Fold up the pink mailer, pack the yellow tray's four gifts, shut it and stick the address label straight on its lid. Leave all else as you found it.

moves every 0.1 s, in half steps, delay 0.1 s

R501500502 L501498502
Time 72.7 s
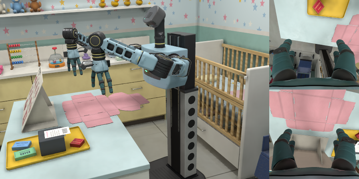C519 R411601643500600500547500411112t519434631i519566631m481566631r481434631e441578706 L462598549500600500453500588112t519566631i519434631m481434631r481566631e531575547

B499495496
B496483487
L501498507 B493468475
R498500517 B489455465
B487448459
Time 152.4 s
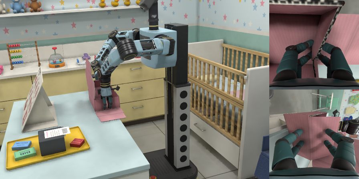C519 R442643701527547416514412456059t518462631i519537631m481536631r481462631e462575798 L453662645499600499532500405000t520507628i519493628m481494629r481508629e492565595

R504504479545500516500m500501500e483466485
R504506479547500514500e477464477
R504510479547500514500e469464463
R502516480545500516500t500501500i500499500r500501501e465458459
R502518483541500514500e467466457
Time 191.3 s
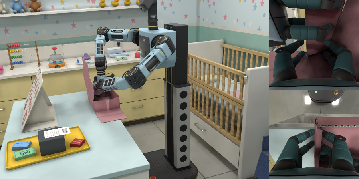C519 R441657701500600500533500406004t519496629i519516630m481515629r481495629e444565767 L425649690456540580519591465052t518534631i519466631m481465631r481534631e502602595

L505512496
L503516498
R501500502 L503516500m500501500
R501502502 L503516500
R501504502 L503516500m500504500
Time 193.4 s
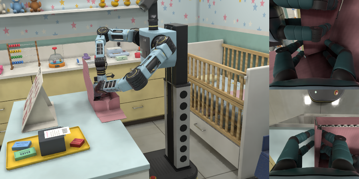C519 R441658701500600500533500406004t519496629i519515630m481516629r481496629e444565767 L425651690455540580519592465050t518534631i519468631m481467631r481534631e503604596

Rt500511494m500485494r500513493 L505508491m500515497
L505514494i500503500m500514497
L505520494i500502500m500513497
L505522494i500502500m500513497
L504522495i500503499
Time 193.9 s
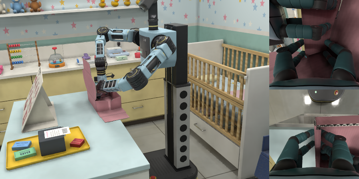C519 R441658701500600500534500406004t518496629i519515630m481516630r481496629e444565767 L426651689455540580519592465051t518534631i519467631m481466631r481534631e504605595

hold
L503516498
L503514498m500520497
Li500509499m500521497
Lm500522497
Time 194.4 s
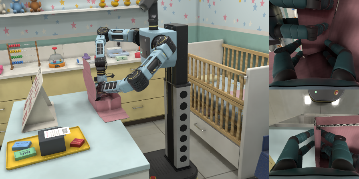C519 R441658701500600500534500406004t518496629i519515630m481516629r481496629e444565767 L426652689455539580518592465055t518534631i519463631m481461631r481534631e504607596

Li500510499m500523497
Rm500484493r500512494 Li500511499m500524496
Lm500525496
Rt500506497i500492497m500492497r500506497 Li500512499
Rt500501500i500501500m500500501r500500499 Lm500526496
Rt500498500i500502500m500502500r500498500 Li500513499m500527495
Rt500496500i500504500m500504500r500496500 Li500513499m500527495
Rt500489501i500506501m500507500r500488501 Li500514499m500527495
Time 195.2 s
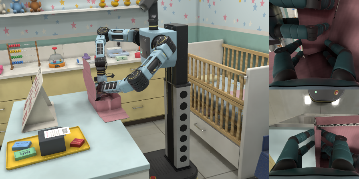C519 R442658701500600500533500406009t518493629i519519630m481520630r481494629e444565767 L426652689455539580518592465054t518534631i519464631m481463631r481534631e504607596

Rt500487501i500508500m500508500r500488501 Lm500528495
Ri500504501m500504501r500490502
Rt500496501i500499501m500498501 Li500514498m500528494
Rt500499501i500495501m500494501r500497501 Lm500528494
hold
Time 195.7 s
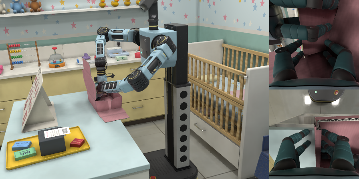C519 R442658701500600500533500406025t518481631i519522631m481523631r481482631e444565767 L426652689455539580518592465053t518534631i519465631m481464631r481534631e504607596

Li500514498m500529494
Ri500499500r500499500
Lm500529493
Li500514498m500530493
hold
hold
Li500514498
Lm500530493
R499500498m500499499 Li500515498m500531492
hold
Rm500498499
Li500514497m500531492
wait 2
R500500497t500493500i500507500m500507500r500493500 Lm500531492
Rm500508500
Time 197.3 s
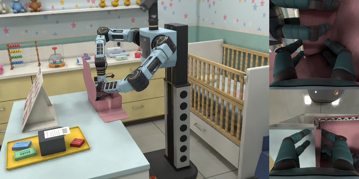C519 R441658701500600500533500406023t518480631i519520631m481520631r481480631e444565767 L426652689455539580518592465052t518534631i519466631m481465631r481534631e504606596

R502500496t500494500 Li500514498m500532492
R502500496m500503500
hold
Lm500532491
hold
hold
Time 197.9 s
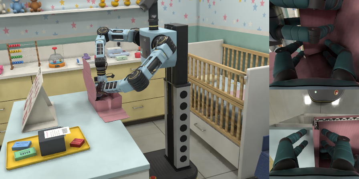C519 R442658700500600500533500406037t518473631i519527631m481527631r481474631e444565767 L426652689455539580518592465052t518534631i519466631m481465631r481534631e504606596

R500484500
R500466500500498500500 Li500513498
R500444500500496500500
R500432500
R500426500500494500500
R500428503
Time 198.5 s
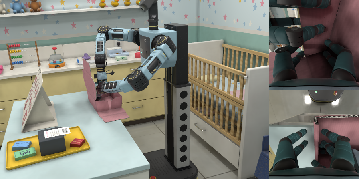C519 R442649701500600500535500406037t518473631i519527631m481527631r481474631e445561770 L426652689455539580518592465052t518534631i519466631m481465631r481534631e504607596

R493446518
R489468531502498499500
R487496533 Li500513499
R492516522
R496526508e498504501
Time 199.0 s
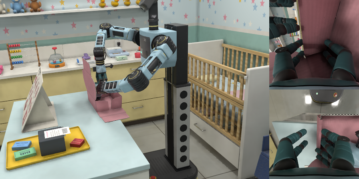C519 R440641704500600500537500407037t518473631i519527631m481527631r481474631e448559775 L426652689455539580518592465052t518534631i519466631m481465631r481534631e504606596

R498524501 Li500512498m500532491
R498522501 Li500512498
Rm500500501
Lm500532491
R498520504504500502500i500502502
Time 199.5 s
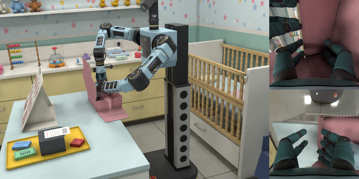C519 R440642705501600498537498407036t518473631i519525630m481526630r481474631e448559776 L426652689455539580518592465052t518534631i519467631m481466631r481534631e504606596

Rm500501502
Li500511498
Ri500503502 Lm500532491
Rm500501502 L503518498498500494500
Ri500503503
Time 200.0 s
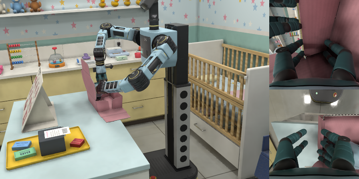C519 R440642705500600498537498407036t518473631i519525630m481526631r481474631e448559776 L426651689455539580518592465051t518534631i519467631m481466631r481534631e504606596

Rm500501502
R497522502 Li500510498
Ri500504503
Ri500504502 L502516499
L502510499
Ri500505502 L502500499498500497500i500509498
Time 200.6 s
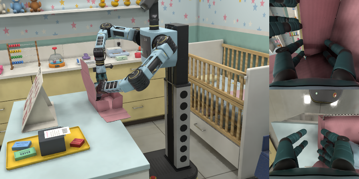C519 R440642705500600497537497407036t518473631i519525631m481526631r481474631e448559776 L426651688455539580519592466051t518534631i519467631m481466631r481534631e504606596

L505488496498498497500
Rm500501501 L518474481498494497500i500506499m500528492
Ri500505502 L537458456499488496500m500525492
L558444427500486497500i500497501m500520493
L574430410i500493501m500494502
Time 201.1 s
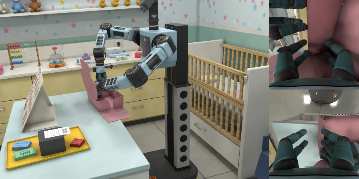C519 R440642705501600497538497407037t518473631i519526631m481527631r481474631e448559777 L429646685452541578521591465044t518534631i519474630m481491625r481534631e504593588

L585430401i500492501m500477506
Ri500506502 L594438396m500475506
R498512504 L598448391m500482503
R500494503 L600456387
R501480484m500500501 L601466386
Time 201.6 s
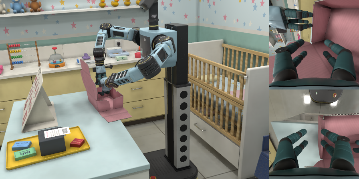C519 R440642705501600497537497407036t518473631i519526631m481527631r481474631e448559777 L444635666449541576523591466051t518534631i519467631m481470631r481534631e522584574

R505474451504500502500 L605476388
R509476417504498502500 L610488387
R514484391501496502500i500498499m500499499 L613498387
R515500382i500496498 L613510387504502502500
R513518386500496500500e482510382 L611520389511502507500
